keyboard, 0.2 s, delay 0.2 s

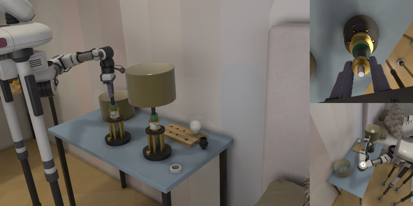R -280 519 1569, 0 100 0, -7 0 -100, 27. Base. Camera 802, -3 35 94, 100 8 0

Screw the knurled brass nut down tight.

> x27
